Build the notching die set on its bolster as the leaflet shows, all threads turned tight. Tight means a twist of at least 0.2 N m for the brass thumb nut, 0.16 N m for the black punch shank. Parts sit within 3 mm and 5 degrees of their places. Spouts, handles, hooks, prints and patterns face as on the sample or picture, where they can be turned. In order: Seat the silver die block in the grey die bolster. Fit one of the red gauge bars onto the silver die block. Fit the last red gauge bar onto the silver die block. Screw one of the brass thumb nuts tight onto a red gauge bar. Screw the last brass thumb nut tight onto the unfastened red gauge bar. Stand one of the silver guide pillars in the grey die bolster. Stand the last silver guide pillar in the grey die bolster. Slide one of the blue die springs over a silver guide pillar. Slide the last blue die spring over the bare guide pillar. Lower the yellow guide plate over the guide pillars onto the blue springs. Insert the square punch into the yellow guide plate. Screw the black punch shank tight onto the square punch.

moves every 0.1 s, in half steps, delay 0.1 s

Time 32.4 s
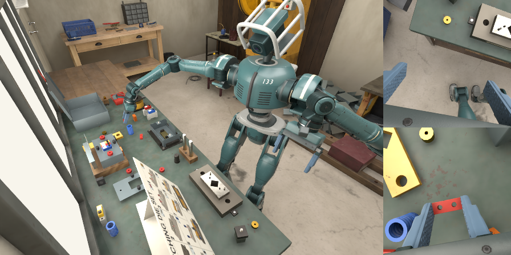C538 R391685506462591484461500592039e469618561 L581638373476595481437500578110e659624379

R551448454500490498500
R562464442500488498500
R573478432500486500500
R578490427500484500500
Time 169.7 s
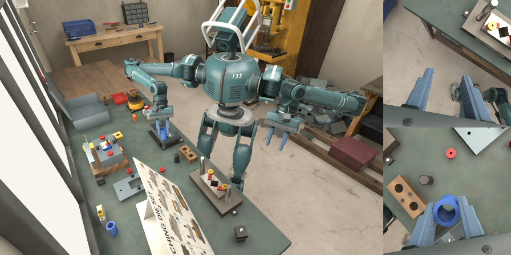C538 R463661442504595470401500486031e414608521 L573639392482595475419500558038e650613423

R583470434498476500500
R584470436500476500500
R584472436500476500500 L500500500
R584474436498474498500
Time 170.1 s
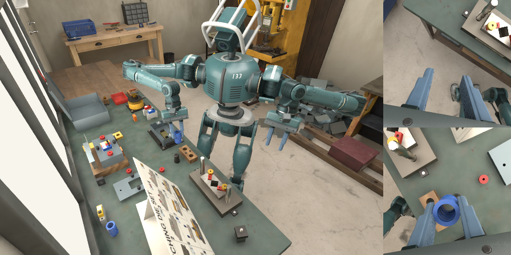C538 R481655428510595471405500468031e420602498 L573639392482595475419500558038e650613423

R584474436498474498500e556482416
R584480436500476500500e560484420
R578488439498478500500e562492428
R564506452498482500500 Le505492505
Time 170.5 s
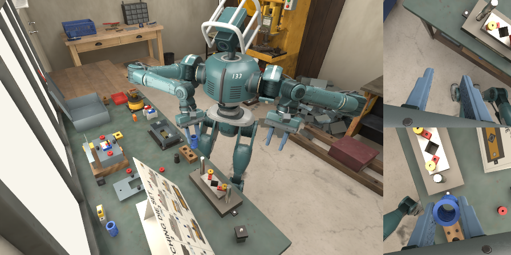C538 R500650414515595474413500451031e432599478 L573639392482595475419500558038e650613423

R542522466500486500500
R521528482
R505524495
hold
